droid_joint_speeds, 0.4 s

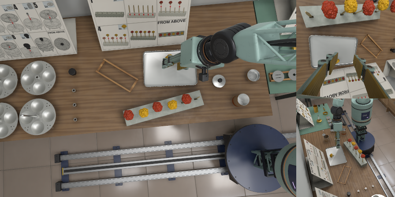R joints 44 38 110 29 14 27, 660 -552 985, 33 -15 -93, 93 -11 34, 58. Torso joints 157. Base. Camera 788 -314 1807, -1 -13 -99, -99 10 0

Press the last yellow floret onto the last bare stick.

[0.16, 0.37, -0.80, -0.59, 1.09, 0.40, 0.67, 0.000, 0.000, 0.000, 0.000]
